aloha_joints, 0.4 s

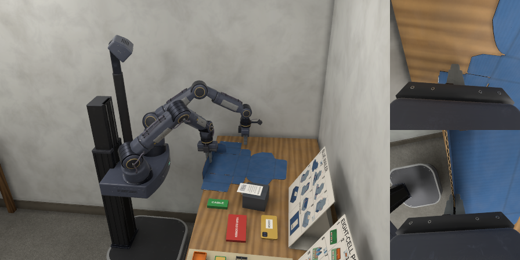R joints -29 58 17 92 -43 51 -12, 411 104 30, 7 0 -100, 99 -8 7, 3. L joints 2 56 -21 61 -5 60 -10, 608 336 30, 0 3 -100, 1 -100 -3, 0. Torso joints 477. Base. Camera 711 -1629 1127, -19 87 -45, 98 18 -6
[0.026, 0.971, -0.360, 1.058, -0.090, 1.055, -0.170, 0.00, -0.513, 1.018, 0.301, 1.600, -0.758, 0.892, -0.216, 0.02, 0.477, 0.000, 0.000, 0.000]

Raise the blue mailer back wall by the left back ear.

[0.021, 0.980, -0.353, 1.053, -0.095, 1.053, -0.182, 0.00, -0.507, 1.048, 0.293, 1.592, -0.761, 0.880, -0.218, 0.00, 0.476, 0.000, 0.000, 0.000]
